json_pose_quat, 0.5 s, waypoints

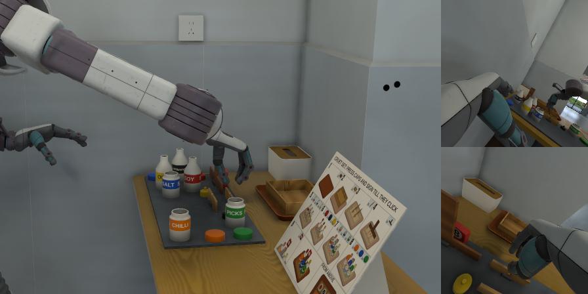R 686 -320 89, 8 -5 -100, 84 -54 9, 19, tips 21 38 154, 33 77 155, 9 77 154. L 373 115 140, 35 -85 -38, -92 -25 -29, 119, tips 21 14 152, 30 -130 154, 6 -130 154. Base. Camera -662 -1641 672, 68 69 -25, 72 -69 2
{"right": {"position": [0.686, -0.320, 0.089], "rotation": [0.039, 0.876, 0.480, 0.022], "gripper": 0.019, "thumb": [0.021, 0.038, 0.154], "index": [0.033, 0.077, 0.155], "middle": [0.009, 0.077, 0.154]}, "left": {"position": [0.373, 0.115, 0.140], "rotation": [0.232, 0.610, -0.566, 0.505], "gripper": 0.119, "thumb": [0.021, 0.014, 0.152], "index": [0.030, -0.130, 0.154], "middle": [0.006, -0.130, 0.154]}, "base": [0.000, 0.000, 0.000]}

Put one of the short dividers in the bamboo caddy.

{"right": {"position": [0.677, -0.312, 0.088], "rotation": [0.030, 0.877, 0.479, 0.015], "thumb": [0.021, 0.039, 0.154]}, "left": {"position": [0.372, 0.115, 0.139], "rotation": [0.233, 0.611, -0.566, 0.501]}, "base": [0.000, 0.000, 0.001]}
